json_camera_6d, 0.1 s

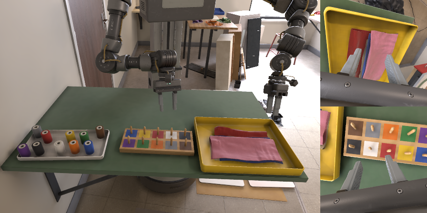R 34 6 924, 5 98 20, -96 11 -26, 48. L 485 22 927, -9 99 13, -3 13 -99, 50. Base. Camera 664, 1 -83 -55
{"right": {"position": [0.034, 0.006, 0.924], "rotation": [0.277, 0.176, -0.945, -0.959, 0.106, -0.261], "gripper": 0.048}, "left": {"position": [0.485, 0.022, 0.927], "rotation": [0.995, 0.092, -0.022, -0.034, 0.131, -0.991], "gripper": 0.050}, "base": [0.000, 0.000, 0.000]}

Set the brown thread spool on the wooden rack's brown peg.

{"right": {"position": [0.019, 0.005, 0.923], "rotation": [0.194, 0.191, -0.962, -0.980, 0.087, -0.181], "gripper": 0.048}, "left": {"position": [0.485, 0.022, 0.927], "rotation": [0.996, 0.092, -0.022, -0.034, 0.131, -0.991], "gripper": 0.050}, "base": [0.000, 0.000, 0.000]}
